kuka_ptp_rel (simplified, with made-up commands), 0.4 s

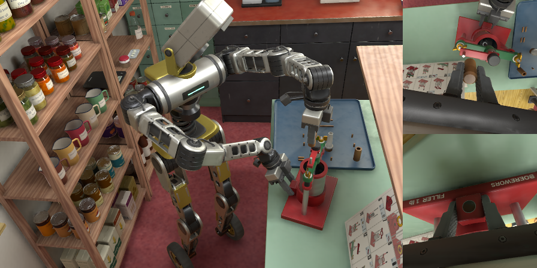R joints 86 -2 -114 85 -130 54 -99, 484 120 919, 51 26 -82, -45 89 0, 39. L joints 111 2 -87 30 -82 111 -124, 568 96 1239, 0 0 -100, -44 90 0, 20. Torso joints 480. Base. Camera 1108 -613 2031, -65 39 -65, 60 79 -11

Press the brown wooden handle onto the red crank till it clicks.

R: PTP_REL {A1 0.02, A2 0.07, A3 -0.01, A4 0.10, A5 -0.06, A6 -0.01, A7 0.06}
R: GRIP(27.0)
L: PTP_REL {A1 -0.36, A2 -6.10, A3 -0.99, A4 -10.73, A5 -1.13, A6 -0.39, A7 -5.05}
L: GRIP(9.7)
